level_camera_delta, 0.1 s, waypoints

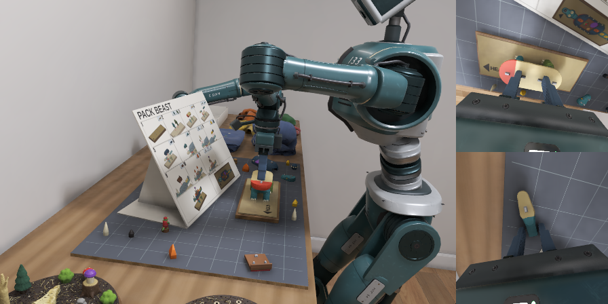R -139 440 1400, 0 100 0, 96 0 29, 28. L 119 369 1102, 0 100 0, 13 0 99, 42. Base. Camera 461, 2 28 96, 100 -7 0

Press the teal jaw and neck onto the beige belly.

R500500499500500501500 L500497500500501500497 B500500500
